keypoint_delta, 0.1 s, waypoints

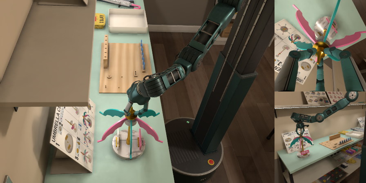R 41 902 741, -21 98 -1, 33 6 -94, 23, tips 0 -20 152, 17 10 152, -17 10 152. Base. Camera 1183, 5 72 69, 100 -7 0

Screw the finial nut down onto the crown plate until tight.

R501497499505501487496499514t500509496i492494497m508494496 B500500500
